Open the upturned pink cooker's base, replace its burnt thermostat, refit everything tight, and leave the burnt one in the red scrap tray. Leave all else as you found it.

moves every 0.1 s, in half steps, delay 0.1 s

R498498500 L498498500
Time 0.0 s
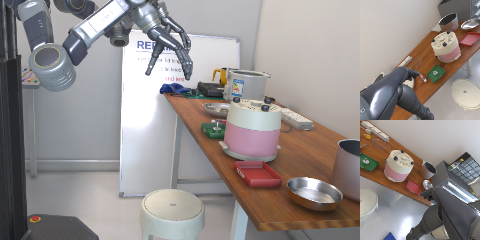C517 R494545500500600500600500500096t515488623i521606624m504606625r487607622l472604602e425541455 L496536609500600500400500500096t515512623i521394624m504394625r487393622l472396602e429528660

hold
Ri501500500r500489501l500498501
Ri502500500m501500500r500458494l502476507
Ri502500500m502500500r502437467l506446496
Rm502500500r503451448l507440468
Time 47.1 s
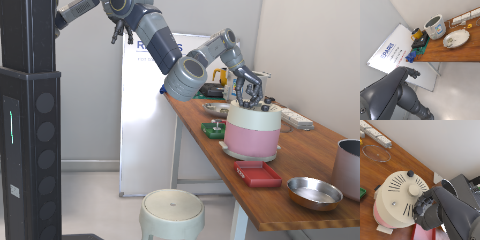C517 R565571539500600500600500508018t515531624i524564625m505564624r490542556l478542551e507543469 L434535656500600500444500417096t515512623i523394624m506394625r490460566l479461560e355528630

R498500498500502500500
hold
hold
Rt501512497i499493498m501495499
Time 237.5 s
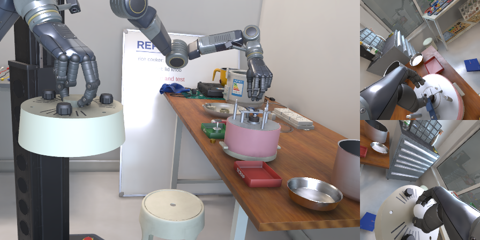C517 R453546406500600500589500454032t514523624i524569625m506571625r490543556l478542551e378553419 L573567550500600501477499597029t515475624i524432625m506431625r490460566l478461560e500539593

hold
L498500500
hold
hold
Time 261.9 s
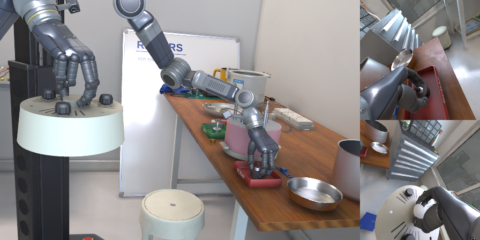C517 R453546406500600500589500454032t515524624i524570625m505571625r490543556l478542551e379553419 L572616497500600500450500586031t516477624i524431625m507431625r490457556l478458551e500554566

hold
hold
hold
L498500502
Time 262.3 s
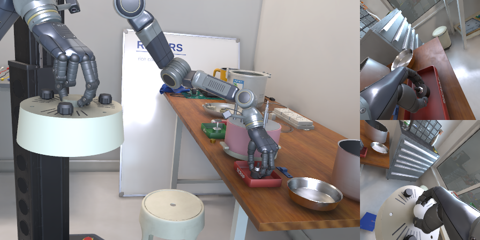C517 R453546406500600500589500454032t513523624i524569625m507571625r490543556l478542551e379553419 L572616497500600500450500586031t516477624i524431625m507431625r490457556l478458551e500554566

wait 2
Rt504527492 L498502500t501493499i499503500m500503499
Lt500501500i500501500m500501500
Lt500501500i500499500m500498500
Lt500502500i500497500m500497500
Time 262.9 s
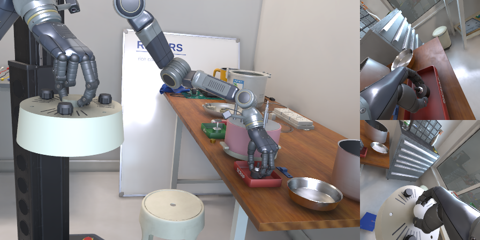C517 R453546406500600500589500454032t513523624i524569625m507571625r490543556l478542551e379553419 L572616497500600500450500586032t516477624i524431625m507430625r490457556l478458551e500554566

L498500502t500503500i500496500m500496500
Lt500504500i500496500m500496500
Lt500502500i500497500r500501502l500501501
Lt500501500i500498500r500500504l500500503
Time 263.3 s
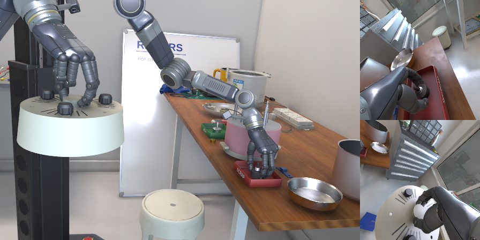C517 R453546406500600500589500454032t513523624i524569625m507571625r490543556l478542551e379553419 L572617497500600500450500586040t516481624i524427625m507426625r490457556l478458551e500554566

Rt505527491 Lr500501504l500501503
Li500499500l501502506
L498494500r500503504
L498486500r500502504l500500503
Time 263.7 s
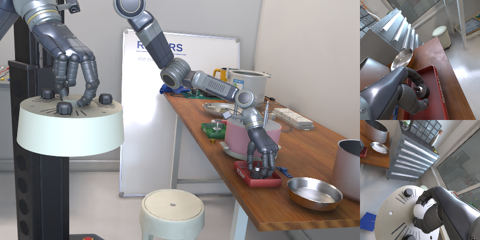C517 R453546406500600500589500454032t514523624i524569625m507571625r490543556l478542551e379553419 L572617497500600500450500586042t515482624i524425625m507425625r490458560l478460555e500554566

L498480502r500501505l500500502
L498478502r500500502
L496484503r500500502
hold
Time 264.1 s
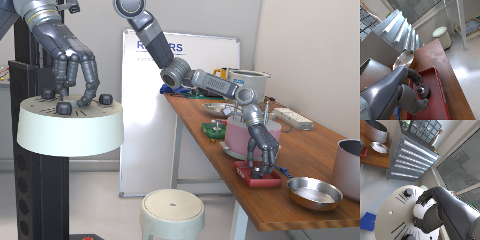C517 R453546406500600500589500454032t515523624i524569625m507571625r490543556l478542551e379553419 L572613497500600500450500586043t515482624i524424626m507425625r490460565l478461559e500554567

hold
hold
Lt500495500i500505500m500505500
hold
Lt499495500i500506500m500505500
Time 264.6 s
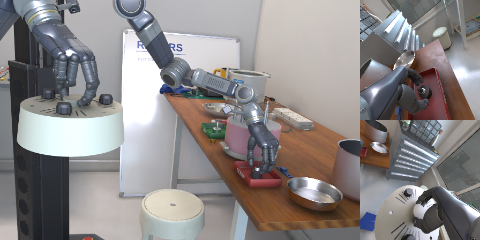C517 R453546406500600500589500454032t515523624i524569625m507571625r490543556l478542551e379553419 L572612497500600500450500586040t516481624i524426626m507426625r490460566l478461559e500554567

Lt499496500i500506500m500505500
Lt500496500i500506500m500505500
Lt500496500i500506500m500505500
Lt500496500i500506500m499500500
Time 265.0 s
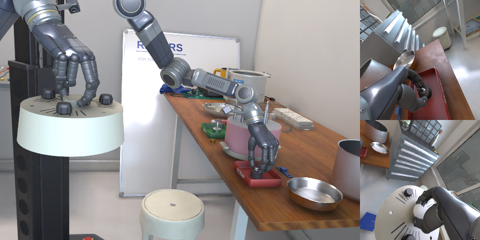C517 R453546406500600500589500454032t515523624i524569625m507571625r490543556l478542551e379553419 L572612497500600500450500586027t515475624i524434626m507433625r490460566l478461559e500554567

Lt500495500i500506500
Lt500495500i500506500m500498500
Lt500495500i499501500
Lt500498499i499502499m500502499
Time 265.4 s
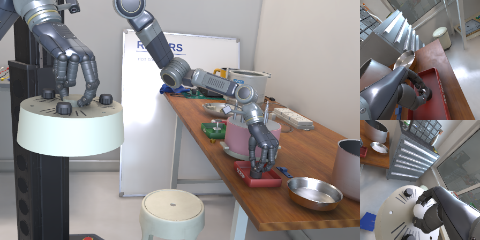C517 R453546406500600500589500454032t515523624i524569625m507571625r490543556l478542551e379553419 L572612497500600500450500586019t515470625i524440626m506433625r490460566l478461559e500554567

Lt501495498i499504498m500504499r500499498l501500499
L500498502t501495498r500500497l501500497
L500494500t500495498i500504499m500503499r500500497
L498486500t500497500r500500497l500500497
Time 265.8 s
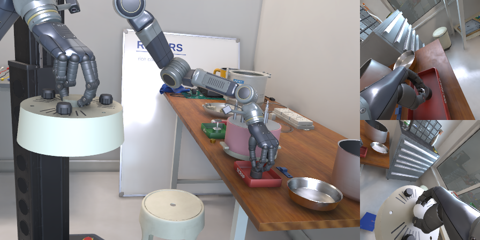C517 R453546406500600500589500454032t515523624i524569625m507571625r490543556l478542551e379553419 L572612497500600500450500586012t515466623i524443625m506436624r490460565l479461558e500554567

L498478500t500499500i499502500m500500501r500500497
L498474502m500500501l500499498
L498472502i499503499r500499498
L498460500t501498499i500503499l500499499
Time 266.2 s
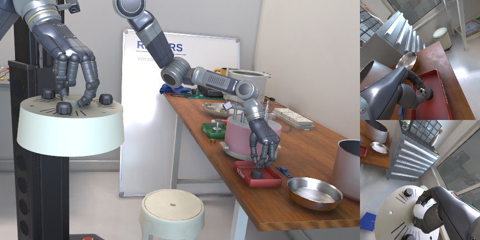C517 R453546406500600500589500454032t515523624i524569625m507571625r490543556l478542551e379553419 L572609497500600500450500586011t515466623i523443625m506437625r490460561l479460555e500553568

L498444502t501497500m500501500e514484512
L499424506e517480518
L496408513e517478520
L495398521t501497499i499503499e520474521
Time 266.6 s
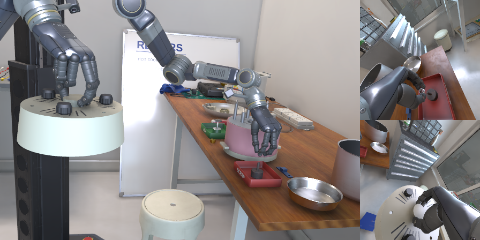C517 R453546406500600500589500454032t515523624i524569625m507571625r490543556l478542551e379553419 L572597497500600500450500586010t515466624i524444625m506438625r490459560l478459554e502551571

L496394525t501496499i499504499m500501499e522470523
L500402540t502495499m500502499r499499499l500500499e518470527
L506416562t502494499i499505499r499499498
L513436585t502493498i499506498m500502499r500499498l500499498
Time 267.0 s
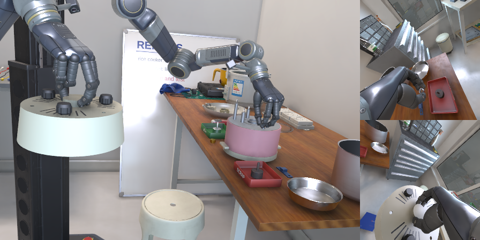C517 R453546406500600500589500454032t515523624i524569625m507571625r490543556l478542551e379553419 L572577502501600500450500586009t515465624i524444625m506439624r490459560l478459554e506545577

L517460599t501492498r500499498
L521480606t501494498r500499498l500499498
L521492608e486486539
L515498609
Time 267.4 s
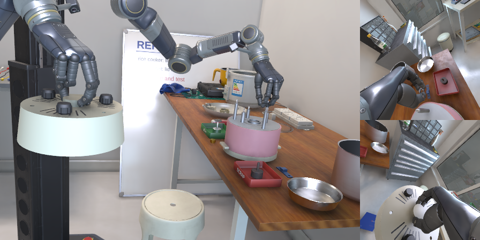C517 R453546406500600500589500454032t515523624i524569625m507571625r490543556l478542551e379553419 L575565523501600500450500587008t515465624i524445625m506439624r490458557l478458552e504542585

L505500611t502492498i499506498m500502500
L493498608
L480498608
L470500606t503492497i498507498m500503499
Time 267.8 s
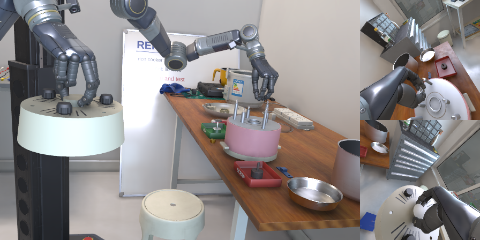C517 R453546406500600500589500454032t515523624i524569625m507571625r490543556l478542551e379553419 L577565547500600500450500587007t515464624i524445625m506439624r490457556l478458551e498541593

L459500603t503491497e457500535
L453498598e453500536
L446498595i498508497
L442502594500500502500
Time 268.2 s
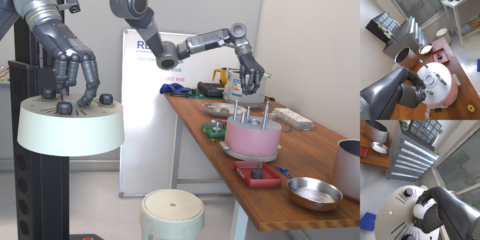C517 R453546406500600500589500455032t515523624i524569625m507571625r490543556l478542551e379553419 L570565568501600500450500586007t515464624i524445626m506440624r490457556l478458551e488542601

L441510592t502490497
L447526587
L452546582
L464568566e472526486
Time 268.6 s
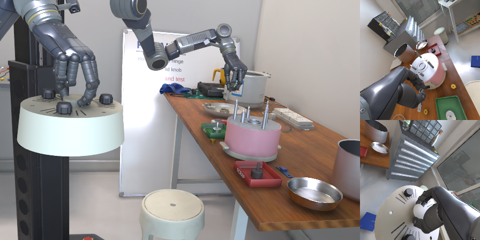C517 R453546406500600500589500454032t515523624i524569625m507571625r490543556l478542551e379553419 L557568590500600500450500586007t515464624i524445626m506440624r490457556l478458551e477544604

L477586548e490538463
L487600530e503540453
L493604521e507534456
L494592515e507524467
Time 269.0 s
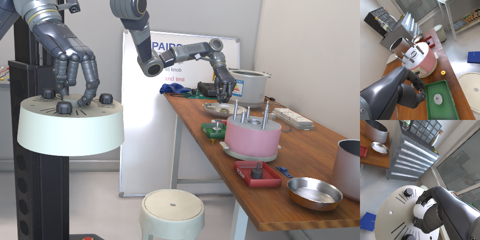C517 R453546406500600500589500454032t515523624i524569625m507571625r490543556l478542551e379553419 L551586602500600500450500586007t515464624i524445626m506440624r490457556l478458551e473551598

L495570509e505514479
L497546505
L498526500
L498510500
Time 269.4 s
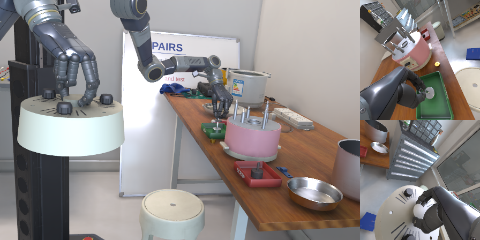C517 R453546406500600500589500454032t515523624i524569625m507571625r490543556l478542551e379553419 L551603604500600500450500587007t515464624i524445626m506440624r490457556l478458551e474555593

hold
L498500500
hold
hold
hold
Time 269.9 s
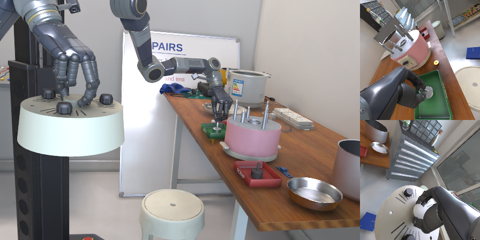C517 R453546406500600500589500454032t515523624i524569625m507571625r490543556l478542551e379553419 L550604604500600500450500586007t515464624i524445626m506440624r490457556l478458551e474555592

hold
Lt503490497i498509497
hold
L498496500
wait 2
